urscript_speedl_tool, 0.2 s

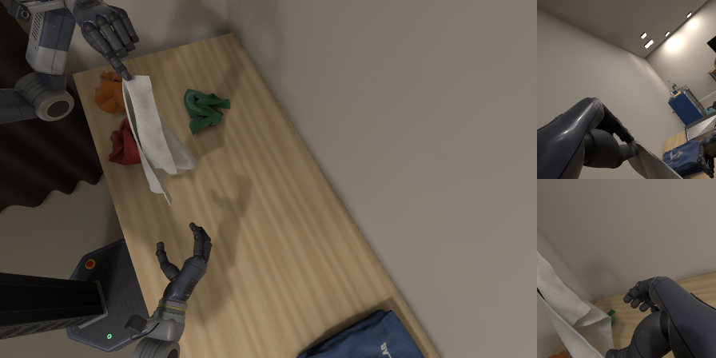R -150 653 129, -43 28 86, 86 -17 48, 70, tips 15 4 124, 21 89 125, 4 89 125, -13 91 121, -27 92 108. L -226 397 377, 49 63 -60, -40 77 49, 0, tips 17 -39 126, 16 -54 126, 7 -45 63, -10 -43 56, -22 -42 51. Base. Camera 950, 9 91 40, 100 -10 0

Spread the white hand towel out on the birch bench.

speedl(in_tool([0.017, 0.021, 0.035, -0.01, 0.29, 0.40]), a=5) # right
rq_move(68) # right
set_thumb([0.000, 0.000, 0.000]) # right
set_index([0.000, 0.000, 0.000]) # right
set_middle([0.000, 0.000, 0.000]) # right
set_ring([0.000, 0.000, 0.000]) # right
set_little([0.000, 0.000, 0.000]) # right
speedl(in_tool([-0.011, 0.010, 0.007, -0.03, 0.33, 0.26]), a=5) # left
rq_move(255) # left
set_thumb([0.000, 0.000, 0.000]) # left
set_index([0.000, 0.000, 0.000]) # left
set_middle([0.000, 0.000, 0.000]) # left
set_ring([0.000, 0.000, 0.000]) # left
set_little([0.000, 0.000, 0.000]) # left
set_base([0.000, 0.000, 0.00])
